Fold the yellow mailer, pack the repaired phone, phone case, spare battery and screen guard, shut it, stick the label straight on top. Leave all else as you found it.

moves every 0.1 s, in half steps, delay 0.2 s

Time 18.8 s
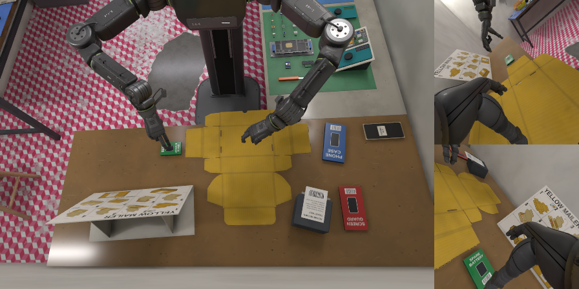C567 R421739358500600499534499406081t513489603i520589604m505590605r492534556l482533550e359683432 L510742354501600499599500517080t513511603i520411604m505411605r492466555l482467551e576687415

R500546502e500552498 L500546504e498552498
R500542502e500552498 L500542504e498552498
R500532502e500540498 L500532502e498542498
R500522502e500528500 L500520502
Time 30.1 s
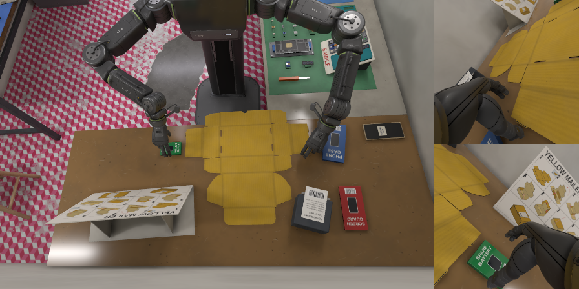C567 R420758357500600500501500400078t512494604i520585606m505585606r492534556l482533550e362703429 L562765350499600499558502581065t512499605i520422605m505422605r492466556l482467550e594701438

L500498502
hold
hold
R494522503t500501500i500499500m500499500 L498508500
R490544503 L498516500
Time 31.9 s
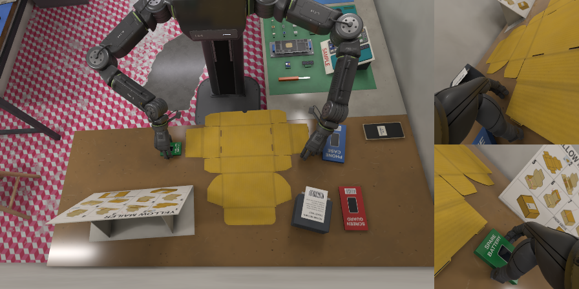C567 R419770357500600500501500400057t513505605i520575606m505575606r492534555l482533550e362709430 L562770349499600499558502581066t512500604i520422605m505422605r492466556l482467550e593702436

Rt500505500i500499500m500499499 Lt503498501
Rt500512500i500497500m500497500r500500498l501500498
Rt501515499i500494500m500494500
Rm500493499r500500497
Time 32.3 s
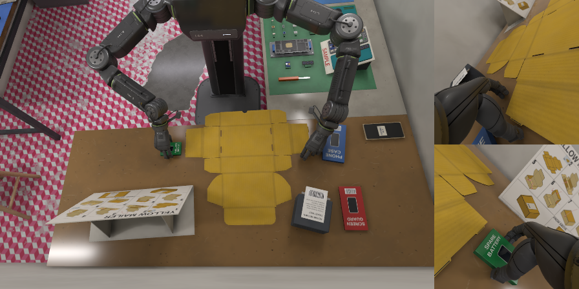C567 R419770357500600500501500400056t513506605i520574606m505574605r492534555l482533550e362709430 L562770349499600498558502581066t512500604i520422605m505422605r492466556l482467550e593702436

Rt501513499i500493500m500492499l501500498
Ri499492500r500500498 Lt503498500
Rt500513499r500500498l500500498
Rr500500498l500500498
Lt504497501m499500501
R478492500i500493500r500500498l500500498
R440476499
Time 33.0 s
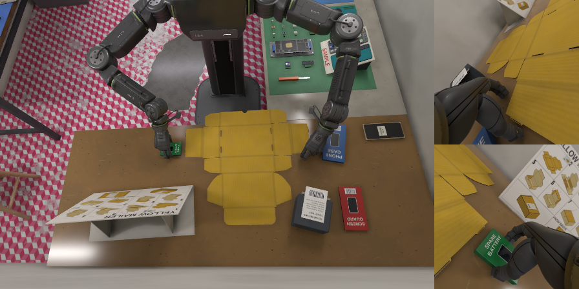C567 R419770357500600500501500400053t513507605i519573606m505573605r492534550l483533546e362709430 L562770349500600499558501581066t512500604i520422605m506422605r492466556l482467550e593702436

R402470496 L500508504500500502500
R376476495r500501499l500501499e457470554
R364488494e459470557
R358496494
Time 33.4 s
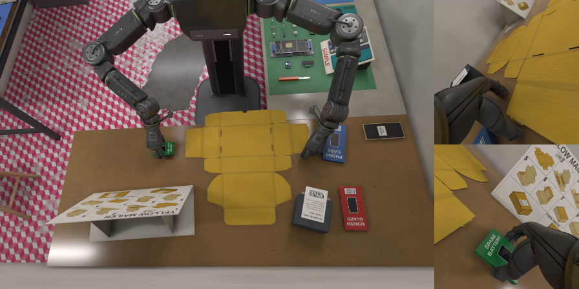C567 R406766356500600500501500400053t513507605i520573606m505573605r492534549l482533544e357706436 L562770349499600498559502581065t512500605i520422605m505422606r492466556l482467550e593702436

R358496494 L497508506
R358498494r499501499l500501499 L493508509
R360504494 L491508513t505497500
R362516496 L486508517m501500499
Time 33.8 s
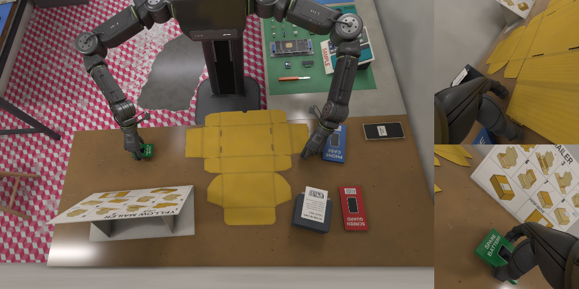C567 R386766355501600500501500400053t513507605i520573606m505573605r492535548l482534543e352703443 L562770349499600498559502581065t512500605i520422605m504422606r492466556l482467550e593702436

R388522496 L484508519
R430520500500502502500 L478508522500496500500
R470512499 L474506526500494502500
L470506527498490502500
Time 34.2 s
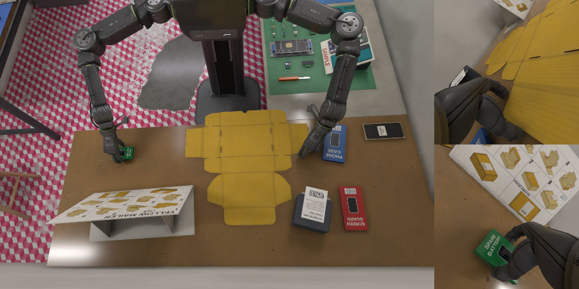C567 R365768354501600500501500400053t513507605i520573606m505573605r491535547l482535543e350703447 L560770351499600499559501581065t511499604i520422605m505422605r492466556l482467550e593702437

Rt500507500i500497500m500496500 L470506527498490502500t506497501m500500501
Rt499500500i500499500m500499500 L468506527498490502500t507497501
Rt500499500i500501500m500501500 L468506527500490502500
Rt500499500i500502500m500502500 L467508529500490502500
